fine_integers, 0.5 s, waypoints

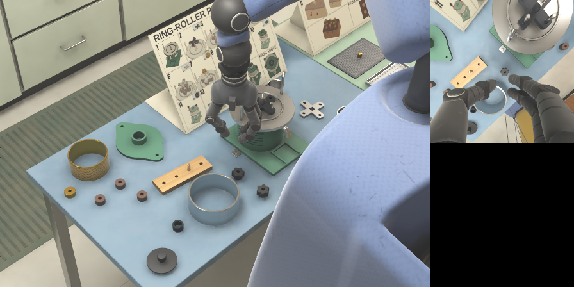R 643 -171 170, 1 -5 -100, -68 -74 3, 22, tips 0 -23 176, 15 21 178, -15 22 178. Base. Camera -312 582 1360, 57 -41 -71, -58 -82 1
64279,-17108,16977,28844,-11224,438,2170,0,-2277,17640,1517,2133,17773,-1517,2155,17785,0,0,0

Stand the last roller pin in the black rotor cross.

70669,-8759,9597,23303,-20971,19,2200,0,-2298,17645,1517,2152,17776,-1517,2081,17859,0,0,0
